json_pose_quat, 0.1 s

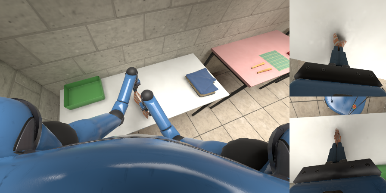R 382 17 188, 0 0 -100, -55 84 0, 5. L 553 132 190, 0 0 -100, 55 -84 0, 4. Base. Head 5 62. Camera 95 6 944, 47 4 -88, 9 -100 0
{"right": {"position": [0.382, 0.017, 0.188], "rotation": [0.001, 0.286, -0.958, -0.001], "gripper": 0.005}, "left": {"position": [0.553, 0.132, 0.190], "rotation": [0.000, 0.958, 0.287, 0.001], "gripper": 0.004}, "base": [0.000, 0.000, 0.000], "head": [0.086, 1.082]}

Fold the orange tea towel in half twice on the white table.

{"right": {"position": [0.382, 0.017, 0.189], "gripper": 0.006}}
